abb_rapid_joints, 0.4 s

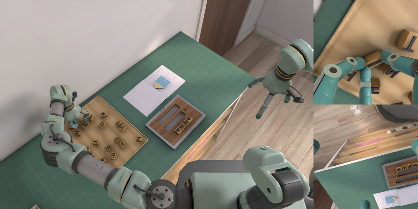R joints 111 40 -82 110 -115 131 116, 423 -179 307, 0 0 -100, 0 100 0, 142, tips 0 -82 147, 71 41 147, -71 41 147. L joints 87 69 -105 60 -108 88 -100, 462 625 29, 0 0 -100, 44 -90 0, 19, tips 0 34 146, 8 -5 147, -7 -5 147. Torso joints 380. Base. Camera -81 235 1046, 54 0 -84, 1 -100 1
T_ROB_R: MoveAbsJ [111.1,40.2,-82.1,109.8,-114.6,131.1,116.1], vmax, fine, tool0;
T_ROB_R: g_MoveTo 142.1;
T_ROB_R: Set_thumb [0.0,-81.8,146.7];
T_ROB_R: Set_index [70.7,40.7,146.7];
T_ROB_R: Set_middle [-70.8,40.7,146.7];
T_ROB_L: MoveAbsJ [87.4,68.9,-105.1,59.8,-107.8,88.4,-99.7], vmax, fine, tool0;
T_ROB_L: g_MoveTo 18.9;
T_ROB_L: Set_thumb [0.0,34.4,146.5];
T_ROB_L: Set_index [7.7,-5.0,147.4];
T_ROB_L: Set_middle [-7.2,-5.0,147.2];
Set_torso [380.0];
Set_base [0.0,0.0,0.0];

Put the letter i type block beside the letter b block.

T_ROB_L: MoveAbsJ [91.0,69.8,-105.6,61.3,-110.1,92.2,-100.3], vmax, fine, tool0;
T_ROB_L: g_MoveTo 4.5;
T_ROB_L: Set_thumb [0.0,26.7,144.6];
T_ROB_L: Set_index [3.7,0.0,144.5];
T_ROB_L: Set_middle [-3.0,-0.5,144.3];
